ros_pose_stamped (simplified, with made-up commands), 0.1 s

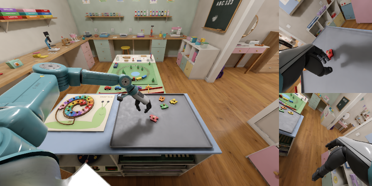R 311 -481 352, 0 0 -100, 100 0 0, 96, tips 15 -12 123, 21 106 124, 4 106 125. L 513 209 66, 0 0 -100, -33 94 0, 23, tips 15 -28 124, 24 -65 126, 6 -66 126. Base. Head 29 41. Camera 176 41 529, 66 37 -65, 49 -87 0
right_pose: {position: {x: 0.3113, y: -0.4810, z: 0.3515}, orientation: {x: -0.707, y: -0.707, z: -0.001, w: 0.000}}
right_gripper: {position: 0.0960}
right_thumb: {thumb_x: 0.0150, thumb_y: -0.0120, thumb_z: 0.1231}
right_index: {index_x: 0.0212, index_y: 0.1056, index_z: 0.1243}
right_middle: {middle_x: 0.0040, middle_y: 0.1063, middle_z: 0.1253}
left_pose: {position: {x: 0.5129, y: 0.2094, z: 0.0655}, orientation: {x: -0.168, y: 0.986, z: 0.001, w: 0.000}}
left_gripper: {position: 0.0230}
left_thumb: {thumb_x: 0.0155, thumb_y: -0.0278, thumb_z: 0.1244}
left_index: {index_x: 0.0237, index_y: -0.0655, index_z: 0.1258}
left_middle: {middle_x: 0.0063, middle_y: -0.0662, middle_z: 0.1257}
base: {forward: 0.0000, left: 0.0000, turn_left: 0.000}
head: {pan: 0.514, tilt: 0.710}

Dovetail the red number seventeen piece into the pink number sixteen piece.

right_pose: {position: {x: 0.3111, y: -0.4805, z: 0.3518}, orientation: {x: -0.707, y: -0.707, z: -0.001, w: 0.000}}
left_pose: {position: {x: 0.5127, y: 0.2099, z: 0.0654}, orientation: {x: -0.168, y: 0.986, z: 0.001, w: 0.000}}
left_gripper: {position: 0.0236}
left_middle: {middle_x: 0.0063, middle_y: -0.0665, middle_z: 0.1257}
base: {forward: 0.0050, left: -0.0427, turn_left: 0.000}
